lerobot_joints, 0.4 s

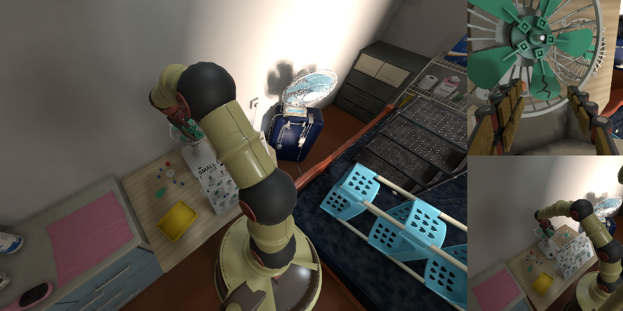R joints 1 17 27 82 -28 56 16, 643 -113 284, 0 -38 -92, 0 -92 38, 59. Torso joints 244. Base. Camera 35 145 966, 44 -37 -82, -64 -77 0
{"j1.pos": 0.7, "j2.pos": 17.1, "j3.pos": 27.5, "j4.pos": 82.5, "j5.pos": -27.7, "j6.pos": 55.8, "j7.pos": 15.8, "grip.pos": 45, "t1.pos": 244.2, "forward.pos": 0.0, "left.pos": 0.0, "turn_left.pos": 0.0}

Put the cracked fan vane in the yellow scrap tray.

{"j1.pos": 0.9, "j2.pos": 17.5, "j3.pos": 28.0, "j4.pos": 82.6, "j5.pos": -28.1, "j6.pos": 54.7, "j7.pos": 16.2, "grip.pos": 45, "t1.pos": 244.2, "forward.pos": 0.1, "left.pos": 0.0, "turn_left.pos": 0.0}
